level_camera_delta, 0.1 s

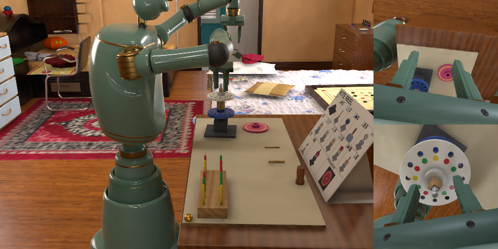R 136 505 1798, 0 100 0, 59 0 -81, 52. L 217 356 2110, 1 100 0, 98 -1 -18, 52. Base. Camera 730, -1 35 94, 100 3 0

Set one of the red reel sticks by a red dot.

R500469493 L500500500
